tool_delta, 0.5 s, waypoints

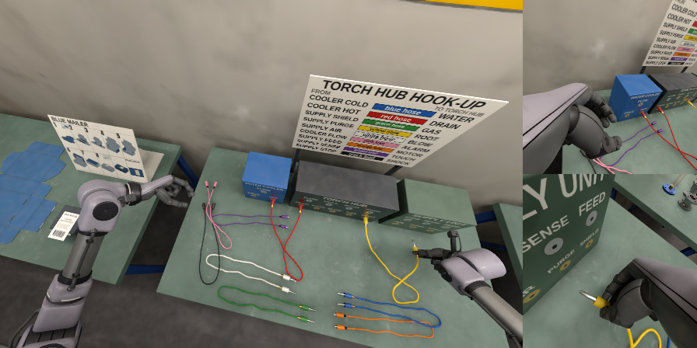R 615 800 49, -43 89 16, 90 44 -5, 8, tips 14 34 125, 21 58 126, 5 56 125, -12 43 56, -28 40 51. L -243 595 200, 63 72 -29, -27 -14 -95, 23, tips 15 -28 124, 22 -66 125, 5 -66 125, -11 -40 66, -27 -38 59. Base. Head 0 64. Camera 873, 0 90 44, 100 0 0

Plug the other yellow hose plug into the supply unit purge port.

R513520512505507516492t502518494i499489496m500492496r500500500l500500500 L500500500500500500501t500500500i500500500m500500500r500500499l500500500 B500500500 E500500
